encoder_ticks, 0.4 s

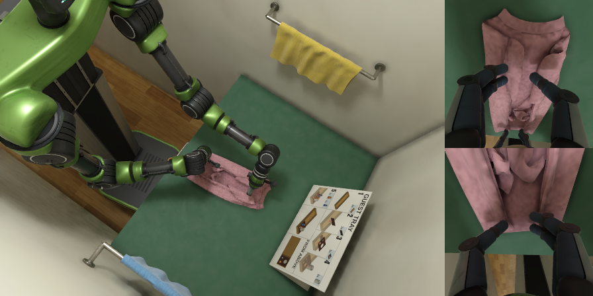R joints -31 -2 101 33 -77 122, 399 40 836, 0 0 -100, -3 -100 0, 35, tips 0 -27 145, 12 26 147, -12 25 147. L joints -11 32 58 39 -83 98, 643 45 855, 0 0 -100, 0 -100 0, 35, tips 0 27 146, 12 -26 147, -12 -26 147. Torso joints 678. Base. Camera 537 -327 2170, -6 34 -94, 91 40 9
1692,2023,3200,2428,1172,3437,35,0,-27,145,12,26,147,-12,25,147,1927,2407,2709,2497,1106,3163,35,0,27,146,12,-26,147,-12,-26,147,678,0,0,2048

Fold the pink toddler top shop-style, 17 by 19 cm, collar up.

1708,1996,3275,2389,1178,3539,36,0,-27,145,12,26,147,-12,26,147,1930,2348,2877,2489,1039,3253,37,0,28,146,12,-26,147,-12,-26,147,678,0,0,2048
